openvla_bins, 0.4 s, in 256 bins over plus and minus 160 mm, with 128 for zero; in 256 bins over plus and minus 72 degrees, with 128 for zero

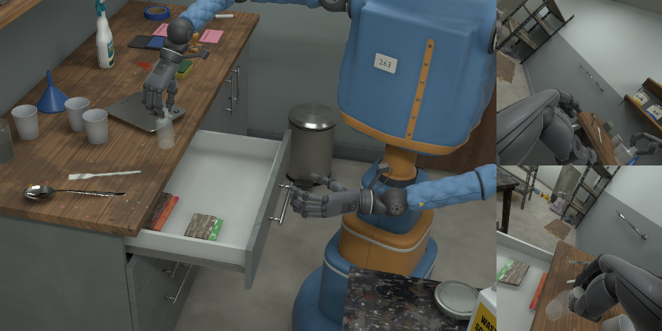R -237 -156 1733, -3 82 57, -55 47 -69, 18, tips 18 29 123, 25 64 125, 6 64 124, -14 58 121. L 142 50 1532, -78 -37 51, 63 -43 64, 70, tips 17 -4 123, 27 -89 124, 6 -90 124, -16 -90 121. Camera 1168, 2 -82 -57

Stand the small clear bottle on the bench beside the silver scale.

72 106 163 128 128 128 9 128 128 128 128 128 128 128 128 128 128 128 128 128 128 128 128 128 128 186 128 128 128 128 128 128 128 128 128 128 128 128
